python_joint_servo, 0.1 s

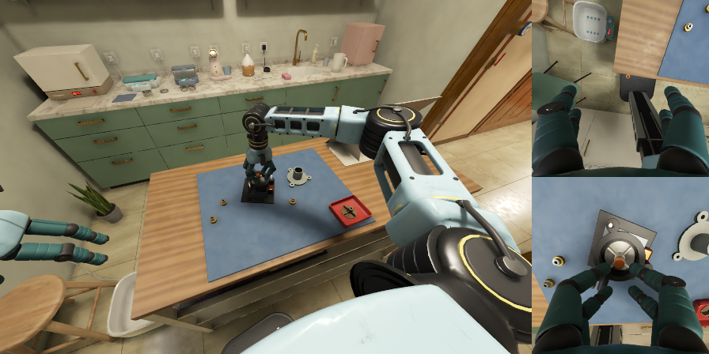R joints 93 45 -100 88 -88 83 -37, 529 -231 122, 0 0 -100, -19 -98 0, 23, tips 19 -20 131, 19 19 131, -19 19 131, -19 -19 131. L joints 130 63 -104 126 -62 98 -27, 352 213 296, 0 0 -100, 0 -100 0, 112, tips 19 66 131, 19 -66 131, -19 -66 131, -19 66 131. Torso joints 744. Base. Head -28 47. Camera 124 -38 584, 60 -33 -73, -47 -88 0
right.servo_j([1.631, 0.792, -1.739, 1.531, -1.530, 1.444, -0.643])
right.gripper.move(0.023)
right.move_thumb(0.019, -0.020, 0.131)
right.move_index(0.019, 0.019, 0.131)
right.move_middle(-0.019, 0.019, 0.131)
right.move_ring(-0.019, -0.019, 0.131)
left.servo_j([2.270, 1.097, -1.808, 2.194, -1.090, 1.705, -0.478])
left.gripper.move(0.112)
left.move_thumb(0.019, 0.066, 0.131)
left.move_index(0.019, -0.066, 0.131)
left.move_middle(-0.019, -0.066, 0.131)
left.move_ring(-0.019, 0.066, 0.131)
torso.move(0.744)
base.move(0.000, 0.000, 0.000)
head.move(-0.494, 0.812)

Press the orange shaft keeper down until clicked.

right.servo_j([1.629, 0.790, -1.740, 1.530, -1.531, 1.442, -0.643])
right.move_thumb(0.019, -0.019, 0.131)
right.move_index(0.019, 0.020, 0.131)
right.move_middle(-0.019, 0.020, 0.131)
right.move_ring(-0.019, -0.021, 0.131)
head.move(-0.491, 0.812)
